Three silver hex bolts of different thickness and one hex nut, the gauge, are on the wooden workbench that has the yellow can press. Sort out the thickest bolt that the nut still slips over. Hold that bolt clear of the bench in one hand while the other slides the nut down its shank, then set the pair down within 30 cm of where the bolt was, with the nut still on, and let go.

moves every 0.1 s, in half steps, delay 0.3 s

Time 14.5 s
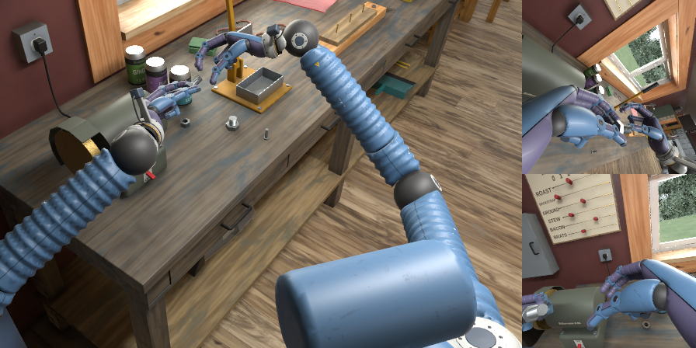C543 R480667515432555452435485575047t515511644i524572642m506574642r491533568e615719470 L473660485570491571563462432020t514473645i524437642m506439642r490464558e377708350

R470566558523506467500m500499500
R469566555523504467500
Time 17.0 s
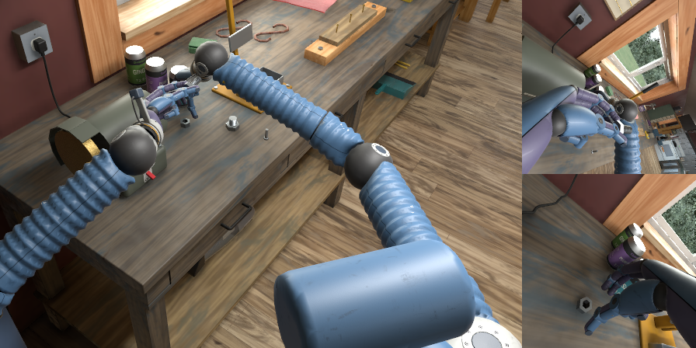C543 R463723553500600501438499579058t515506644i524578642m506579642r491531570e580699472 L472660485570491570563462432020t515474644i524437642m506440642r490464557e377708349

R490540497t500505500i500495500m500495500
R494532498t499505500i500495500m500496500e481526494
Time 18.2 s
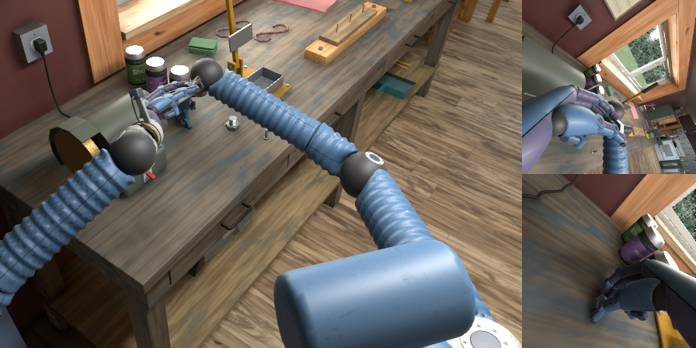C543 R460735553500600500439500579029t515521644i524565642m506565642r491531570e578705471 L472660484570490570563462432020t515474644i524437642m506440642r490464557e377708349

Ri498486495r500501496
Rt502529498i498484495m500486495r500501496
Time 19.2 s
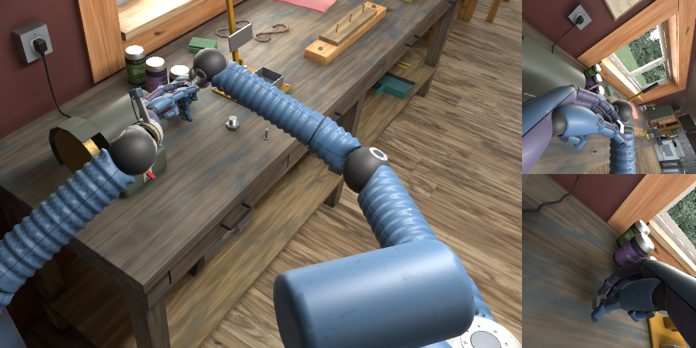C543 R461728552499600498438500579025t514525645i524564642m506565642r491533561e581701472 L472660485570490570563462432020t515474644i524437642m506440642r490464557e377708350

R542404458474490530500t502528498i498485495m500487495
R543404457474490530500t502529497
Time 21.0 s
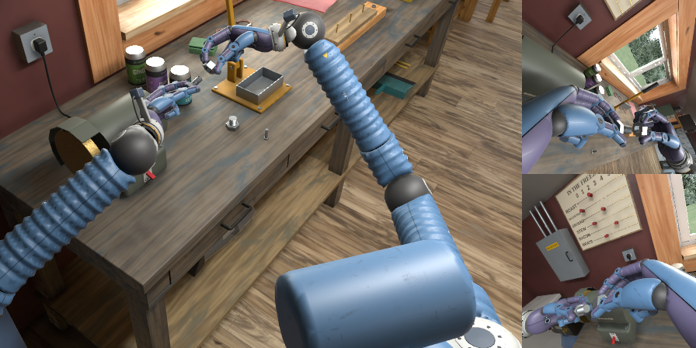C543 R485654501438534429423489563023t515527644i524563642m506565642r491536557e610722470 L473660485570491570563462432020t514474644i524437642m506439642r490464557e377708350

Rt501518499
Lt504472498i497517494
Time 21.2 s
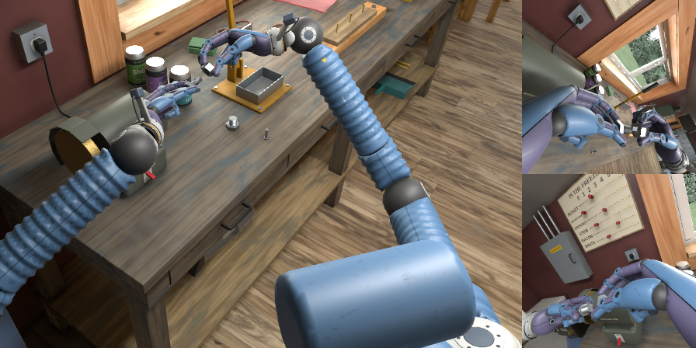C543 R485654499438531428422489562023t515526644i524563642m506565642r491536557e609724469 L473660485570491570563462432020t514474644i524437642m506439642r490464557e377708350

hold
R499496498
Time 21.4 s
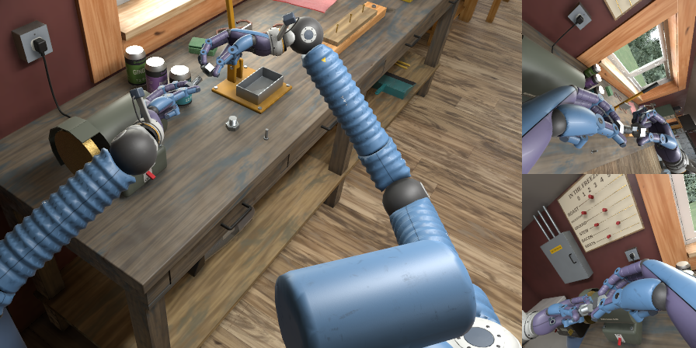C543 R485654499438531428422489562023t514526645i524563642m506565642r491536557e609724469 L473660485570491570563462432020t514474644i524437642m506439642r490464557e377708350

R497496497
hold
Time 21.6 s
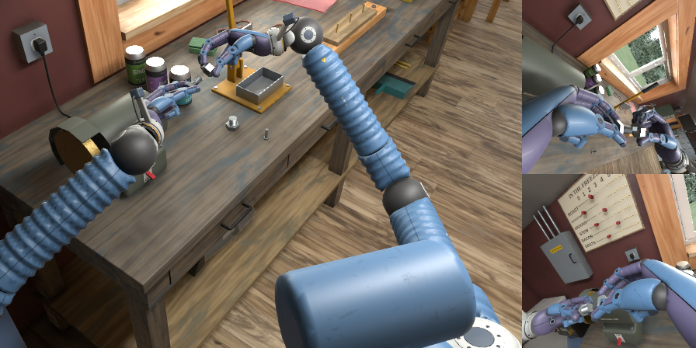C543 R485654499438531428422489562023t514526645i524563642m506565642r491536557e609724469 L473660485570491570563462432020t514474644i524437642m506440642r490464557e377708350

hold
hold
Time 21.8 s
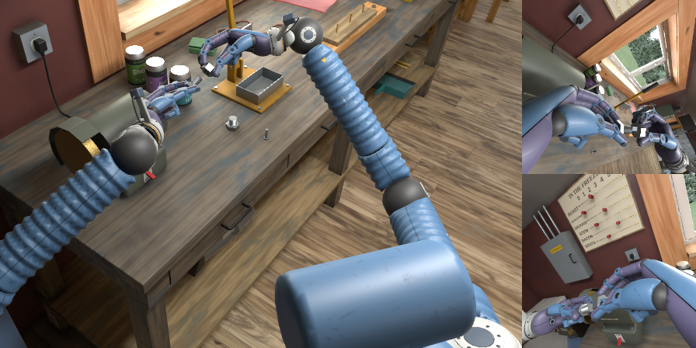C543 R485654499438531428422489562023t514526645i524563642m506565642r491536557e609724469 L473660485570491570563462432020t515474645i524437642m506440642r490464557e377708350

R496496493496494501500
R491498487494488500500
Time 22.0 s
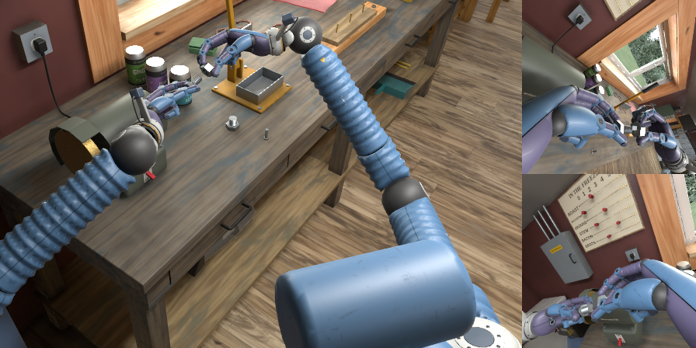C543 R484654499438531428422489562023t514526645i524563642m506565642r491536557e608724469 L473660485570491570563462432020t515474645i524437642m506440642r490464557e377708350

R485500489493480496500
R481498492496474493500
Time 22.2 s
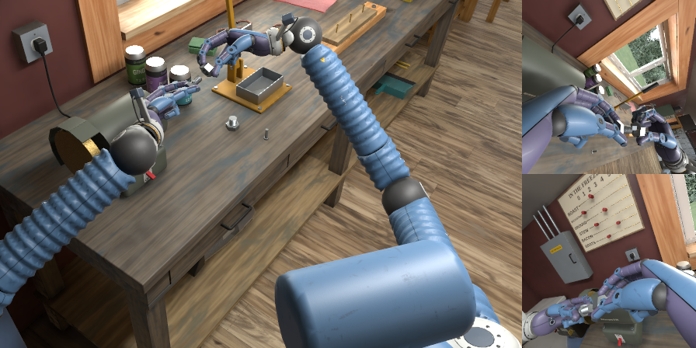C543 R484654499438531428422489562023t514526645i524563642m506565642r491536557e609724469 L473660485570491570563462432020t515474645i524437642m506440642r490464557e377708350

R481498494497472491500
R485498495499476491500
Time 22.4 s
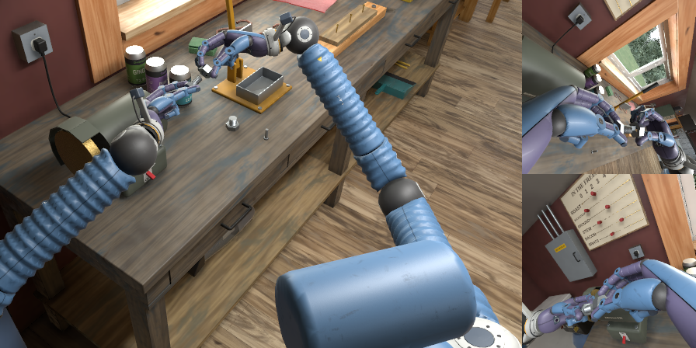C543 R483654498442529424419491558023t514526645i524563642m506565642r491536557e606724469 L473660485570491571563462432020t515474645i524437642m506440642r490464557e377708350

R491498495499486496500t502519499i498491497
hold
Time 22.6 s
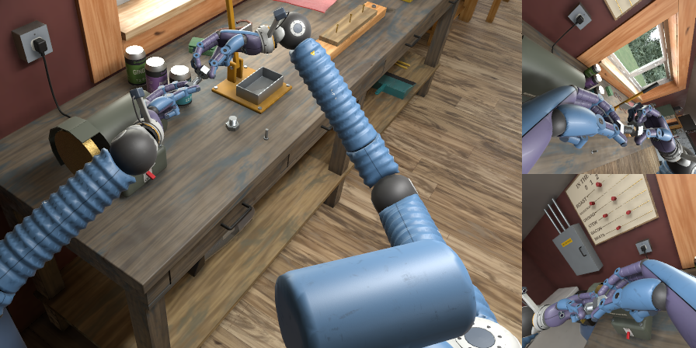C543 R482654497451529418413494549023t514526645i524563642m506565642r491536557e601722470 L473660485570491571563462432020t515474645i524437642m506440642r490464557e377708350

R502496499 Lt501472497
R504494499500500500500 L502496499
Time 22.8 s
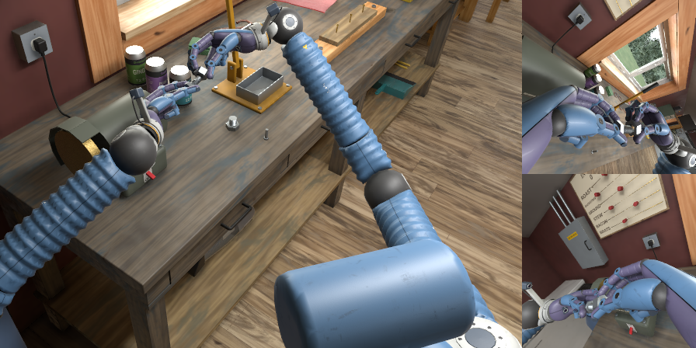C543 R480655497459530414409497542023t514526645i524563642m506565642r491536557e596719471 L473660485570491570563462432020t515474645i524437642m506440642r490464557e377708350

R502496499
R499498496
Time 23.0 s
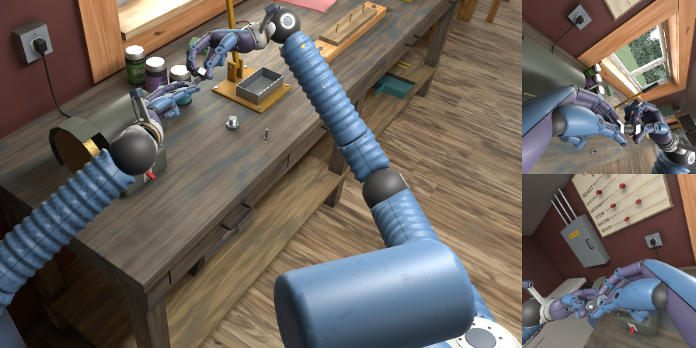C543 R480655496460530413409497541023t514526645i524563642m506565642r491536557e595719471 L473660485570491570563462432020t515474645i524437642m506440642r490464557e377708350

R497500495500498500500
R498500493
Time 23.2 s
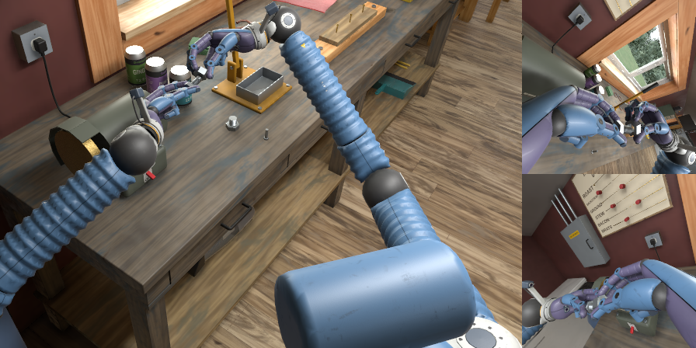C543 R480655497460530413409497541023t515526645i524563642m506565642r491536557e595718471 L473660485570491571563462432020t514474645i524437642m506440642r490464557e377708350

R502498492
R504496493 L501496496
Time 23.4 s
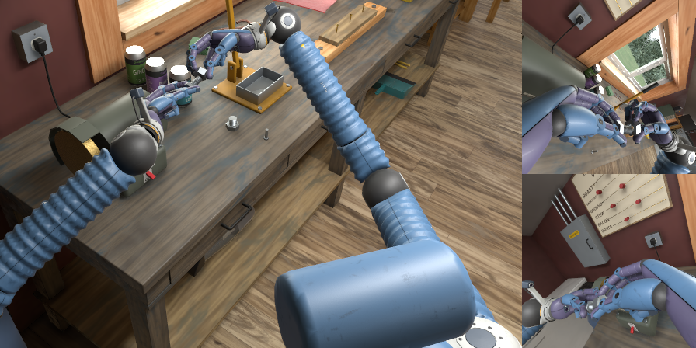C543 R480655496460530413409497541023t515526645i524563642m506565642r491536557e595719471 L473660485570491571563462432020t514474645i524437642m506440642r490464557e377708350

R507496492
R507498490501506502500
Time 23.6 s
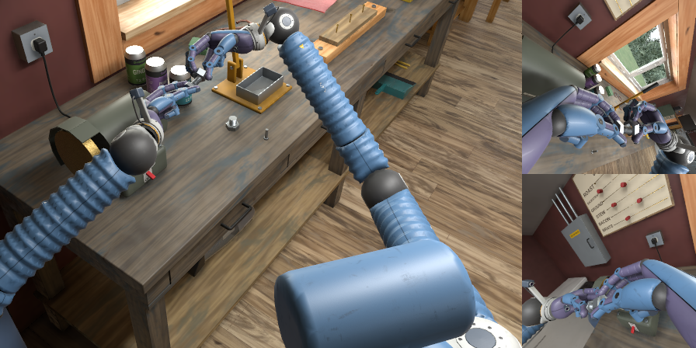C543 R480655496461530413409497540023t515526645i524563642m506565642r491536557e594719471 L473660485570491570563462432020t514474645i524437642m506440642r490464557e377708350

R509498490503518505500
R509498490502526507500
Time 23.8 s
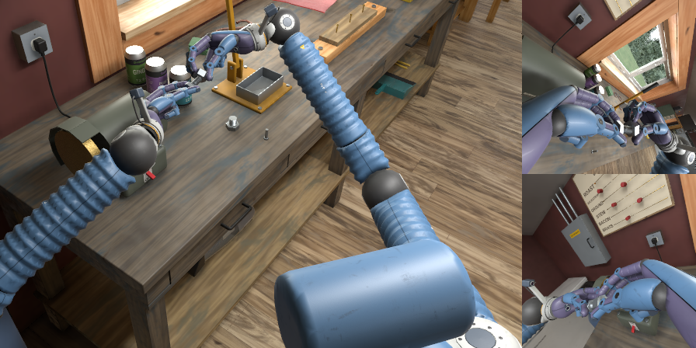C543 R480655495461530413409498540023t515526645i524563642m506565642r491536557e595719471 L473660485570491570563462432020t514474645i524437642m506440642r490464557e377708350

R510500488503532509500t502520499i498490497m500489495
R508500488503534511500t502524498i498489496m500487494
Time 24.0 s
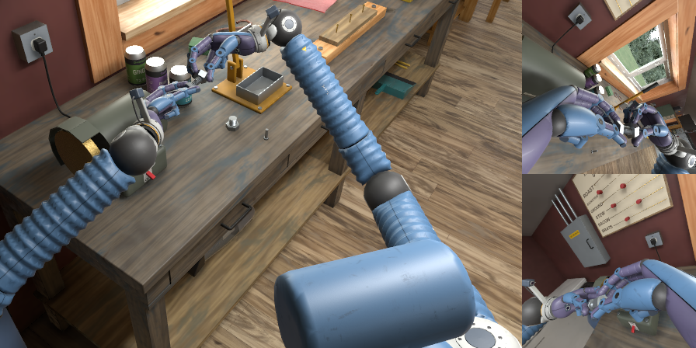C543 R481655495459530414409497542023t515526645i524563642m506565642r491536557e596720470 L473660484570491570563462432020t514474645i524438642m506440642r490464557e377708350

R508500488503534511500t502527498i498487496m500486494 Lt504472497
R505498491501522509500t502524498i498488496m501487495
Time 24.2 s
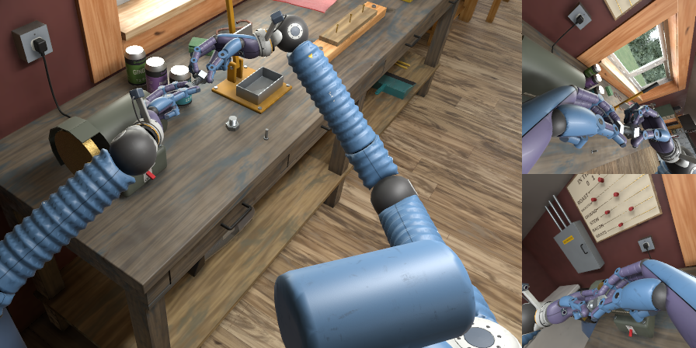C543 R481656494448529420415494553023t515526645i524563642m506565642r491536557e601723470 L473660484570491570563462432020t514474645i524438642m506440642r490464557e377708350

R499496496501504502500t501518499i498491497m501489496
R492498498501494498500
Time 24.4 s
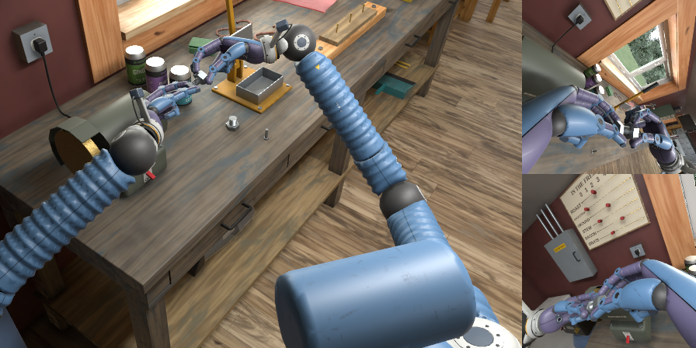C543 R481656494437528427423489563023t515526645i524563642m505565642r491536557e607727469 L473660484570491570563462432020t514474645i524438642m506440642r490464557e377708349

R491498495
R494498494
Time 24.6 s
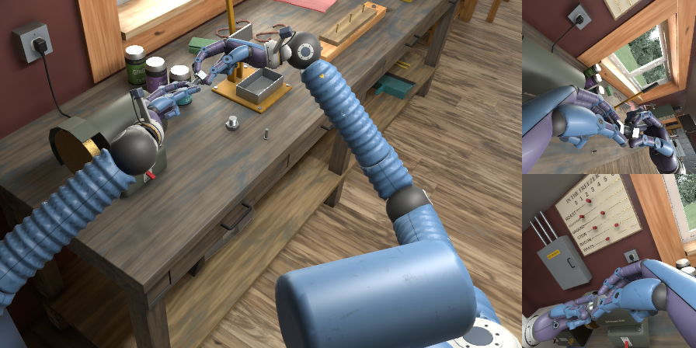C543 R481656493432527432427487568022t515527645i524563642m506565642r491536557e612729468 L473660484570491570563462432020t515474645i524438642m506440642r490464557e377708349

R496498493
R495498490
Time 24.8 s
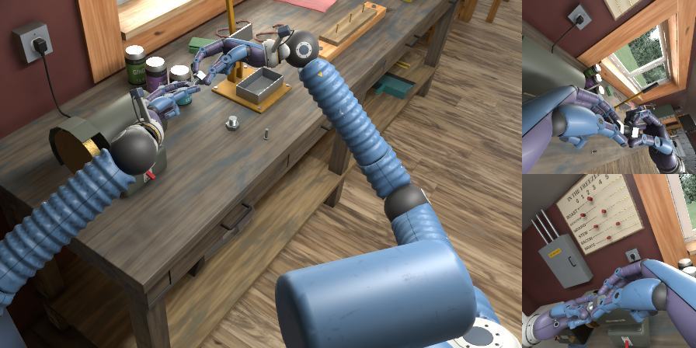C543 R481656493434528430426488566023t515526645i524563642m506565642r491536557e611729468 L473660485570491570563462432020t515474645i524437643m506440642r490464557e377708350

R495500490
R495500490
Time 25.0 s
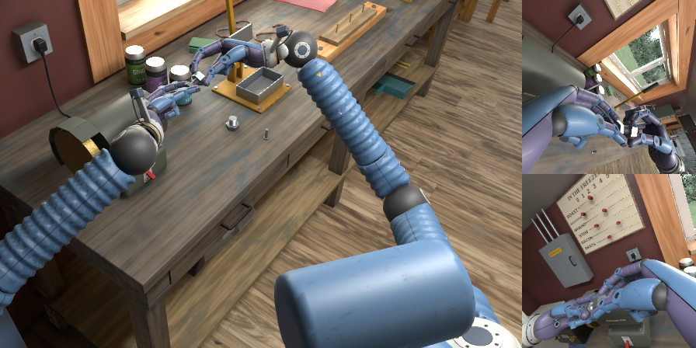C543 R480656493434528430426488566023t515526645i524563642m506565642r491536557e610729468 L473660485570491571563462432020t515474645i524437643m506440642r490464557e377708350

R494500492
R494498492
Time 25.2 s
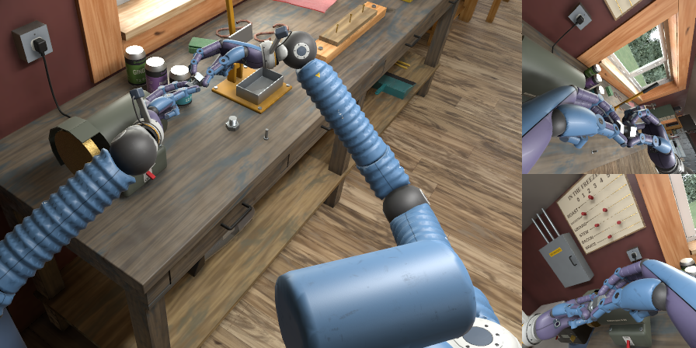C543 R479656492434528430425488565023t515526645i524563642m506565642r491536557e610729468 L473660485570491571563462432020t515474645i524437643m506440642r490464557e377708350

R495498490
R496500493
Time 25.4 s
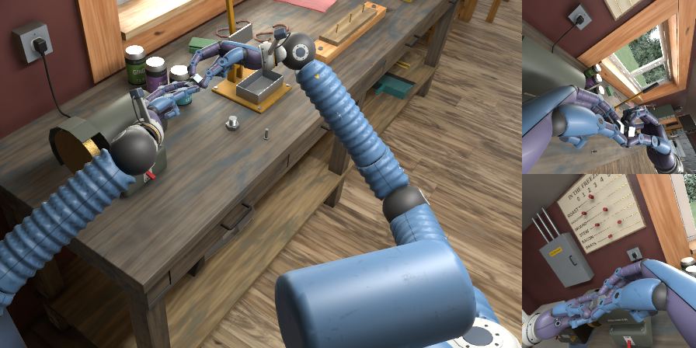C543 R479657491434528430425488565023t515526645i524563642m506565642r491536557e610729468 L473660485570491571563462432020t515474645i524437643m506440642r490464557e377708350

R499498496
hold
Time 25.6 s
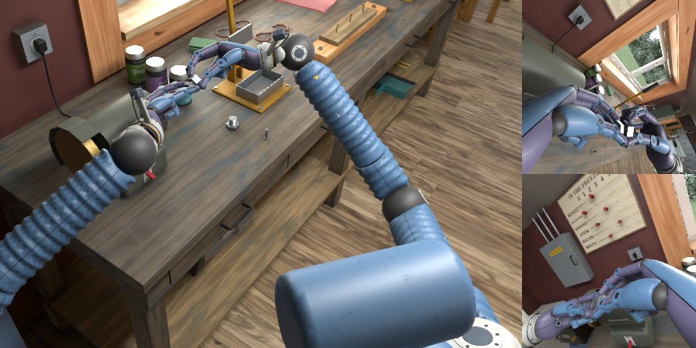C543 R478657491434528430425488565023t515526645i524563642m506565642r491536557e609729468 L472660485570491571563462432020t515474645i524437643m506440642r490464557e377708350

hold
Rt500509500i499495499m500494498
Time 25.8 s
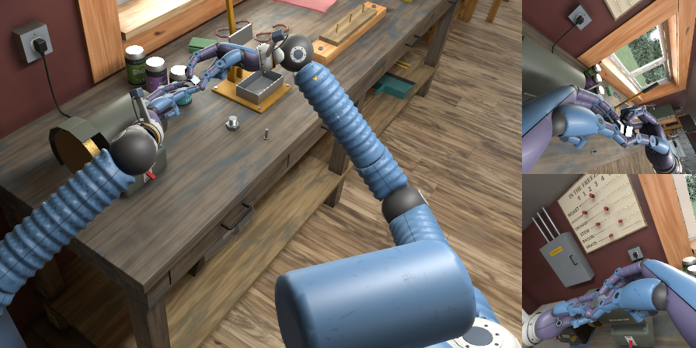C543 R478657490434528430425488565023t515526645i524563642m506565642r491536557e609730468 L472660485570491571563462432020t515474645i524437643m506440642r490464557e377708350

R502496499t501500500i500499500m500499500
R502496501t500499500i500501500m500501500
R504496501
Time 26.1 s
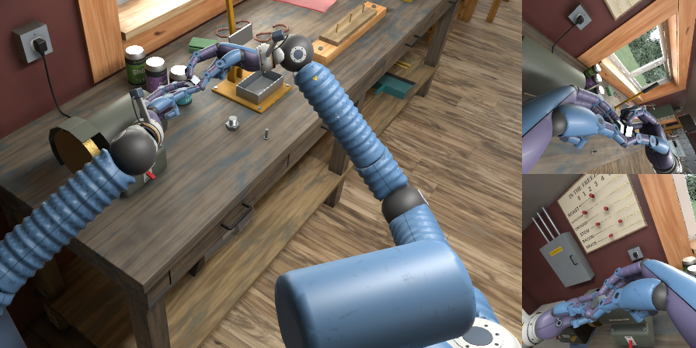C543 R478657490434528430425488565023t515526645i524563642m506565642r491536557e609730468 L473660485570491571563462432020t515474645i524437643m506440642r490464557e377708350

R508492507t499500500i500501500m500501500
R515488513i500502500m500501500 L501496498
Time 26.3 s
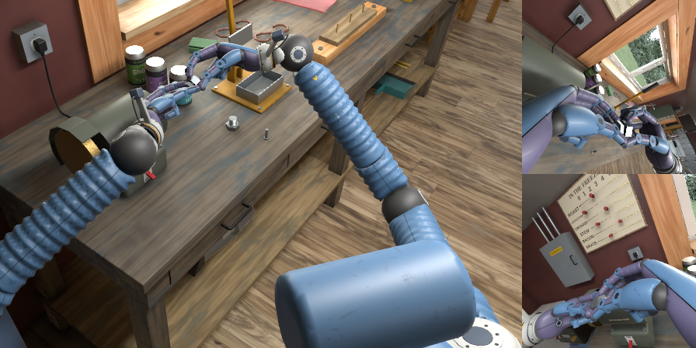C543 R478657490434528430425488565025t515525645i524563643m506565643r491536557e609730468 L473660485570491570563462432020t515474645i524438643m506440642r490464557e377708350

R524484524t500495500i500505500m500505500r500500501
R532480533t500489500i500508500m500508500r500498506 L502498499
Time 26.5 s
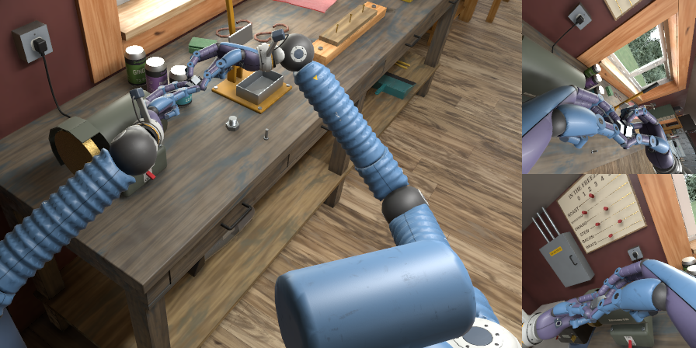C543 R478657491434528430425488565027t515523645i524564643m506566643r491536557e609730468 L473660485570491570563462432020t515474645i524437643m506440642r490464557e377708350

R536478538t500486499i500509499m500510499r500496508 L510508507501502504500e512522514
R538476541m500506500r500497508 L519522520500504508500e523540528
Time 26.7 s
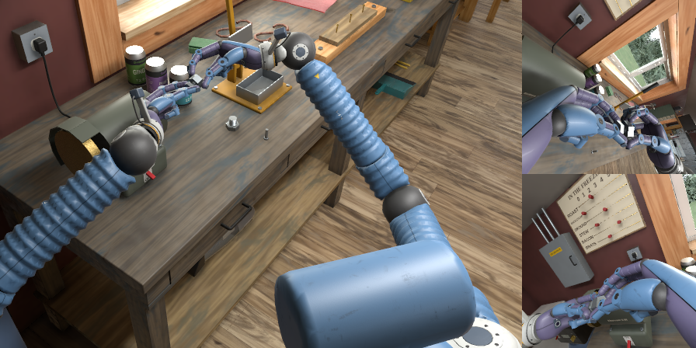C543 R479656492434528430425488566028t515523645i524565643m506567643r491536557e610729468 L473660485570491571563462432020t515474645i524438643m506440642r490464557e377708350

R541476544t500494499i500502500m500502500r500498506 L531542535498504514500
R540478541m500498500r500500504 L540558546499504518500t502472497
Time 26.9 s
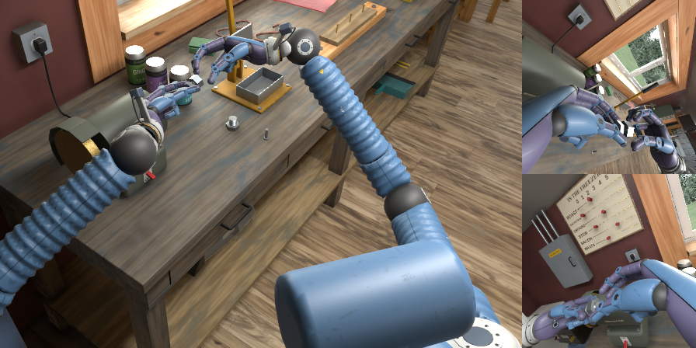C543 R483655496434528430425488566037t515518645i524570643m506571643r491535560e611728468 L473660485570491570563462432020t515474645i524438643m506440642r490464557e377708350

R536480534r500500503 L547568552500506521500
R527482527m500499500 L546572554500506519500e531518541
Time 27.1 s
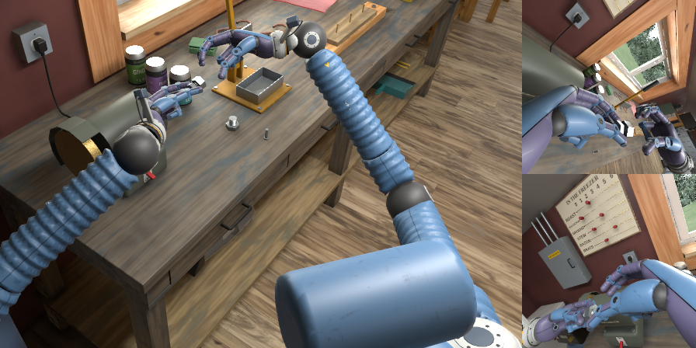C543 R487653500434528430425488565051t515510644i524575642m506577642r491532566e612726469 L475662487572493569563464431020t515474645i524438643m506440642r490464557e380712352

R518486518 L544576553499506518500e533514542
R510490509 L542576553498506520500e533514542
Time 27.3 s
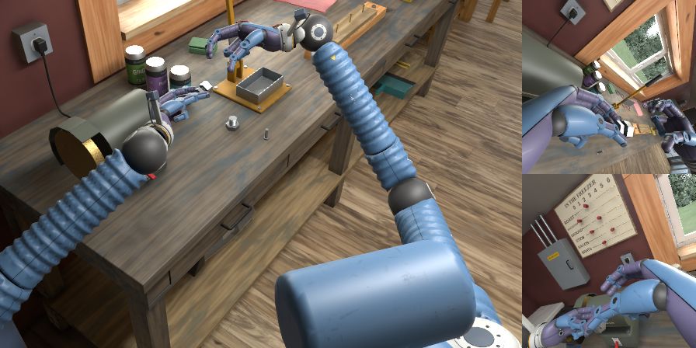C543 R491651505434528430425488565053t515508644i524575642m506576642r491531569e613724469 L479669492573498568564467431020t515474645i524438643m506440642r490464557e382714357

R506494502 L541580550498506520500e536518540
R501496498 L540582548498506520500e535518538
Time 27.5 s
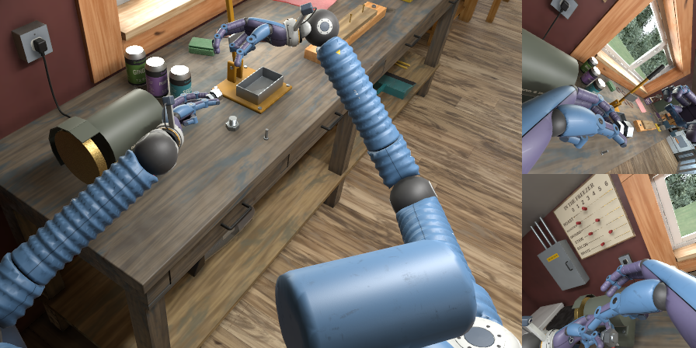C543 R494649509434527430425488565053t515507644i524575642m506575642r491532570e613722470 L484677498575504567565472429020t514474645i524438642m506440642r490464557e386716361

L536582547498504520500e535518536
L533586543499504518500e534520533
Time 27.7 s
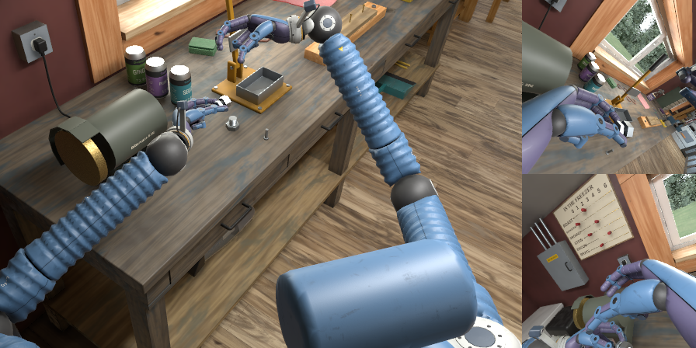C543 R495649510434528430425488565053t515507644i524575642m506575642r491532570e613721470 L488686504576510565565476428020t514474645i524438642m506440642r490464557e389717365

L528590540499506518500e531520528
R499496498 L521592536498506520500e528520523
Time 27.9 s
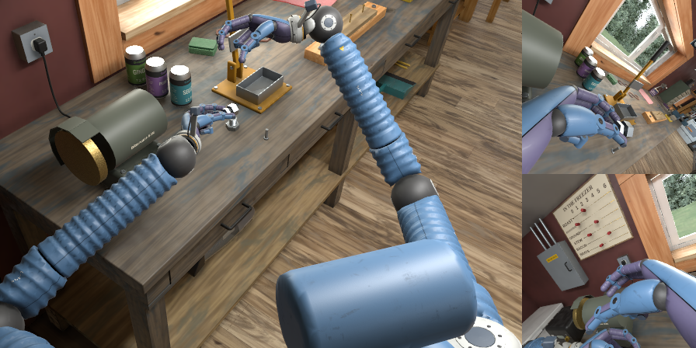C543 R496649510434528430425488566053t515507644i524575642m506575642r491532570e614721470 L493696509576516563565480426020t514474645i524438642m506440642r490464557e392719369

L513586527500506521500e523516520
L507576519500506521500e515508513
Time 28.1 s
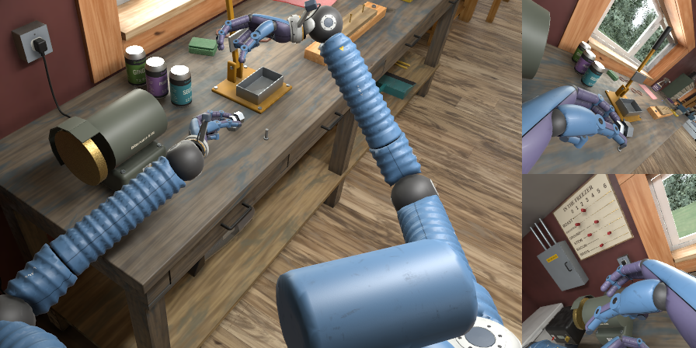C543 R496649510434528430425488566053t515507644i524575642m506575642r491532570e614721470 L497705514576521561565485425020t514474645i524438642m506440642r490464557e396720372

L501562511498506520500e509500511
L496544505499504518500e506492508
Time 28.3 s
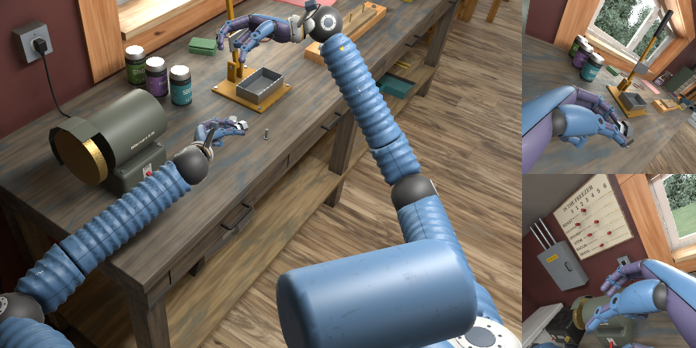C543 R495649510434528430425488566053t515507644i524575642m506575642r491532570e614721470 L499716518576527559564489424020t514474645i524438642m506440642r490464557e399722375

L494530500498504514500
L494516498499502510500
